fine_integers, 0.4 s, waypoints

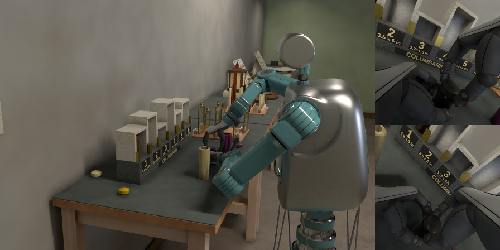R 468 -197 66, 1 0 -100, 100 10 1, 34, tips 14 20 124, 20 70 126, 4 68 125. L 471 -194 26, 16 -91 -37, -99 -17 -1, 36, tips 15 -18 125, 21 -69 126, 4 -69 125. Base. Camera 39 1468 612, 31 -92 -25, -95 -32 1
46771,-19699,6561,21060,23260,68,3395,1398,2023,12441,2050,6990,12556,412,6847,12529,47130,-19382,2611,16306,-13808,11076,3583,1528,-1818,12463,2134,-6918,12554,378,-6883,12457,0,0,0

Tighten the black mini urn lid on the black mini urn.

46527,-19700,6502,18131,25690,18,4823,1455,1526,12437,2076,7856,12556,409,7816,12529,46411,-19137,2601,16311,-13796,11073,4540,1527,-1500,12463,2142,-7643,12551,376,-7457,12506,-1,76,-1
